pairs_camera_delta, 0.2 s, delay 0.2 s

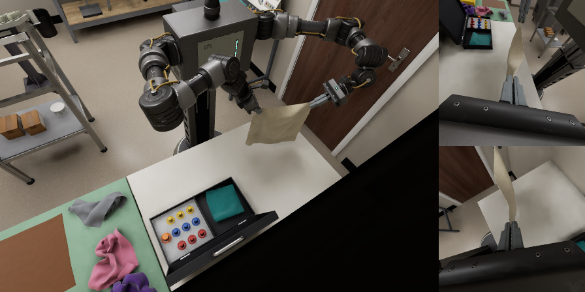R 161 -147 925, 54 35 76, 20 83 -53, 2. L 399 -177 968, -82 44 37, -20 -82 53, 2. Base. Camera 1835, 5 -54 -84

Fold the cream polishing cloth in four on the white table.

R: position x=-1 y=+4 z=+5 grip=-2 | L: position x=+0 y=+3 z=+5 rotation rx=+0.0 ry=+0.0 rz=+0.1 grip=-2 | base forward=+0 left=+0 turn_left=+0.0
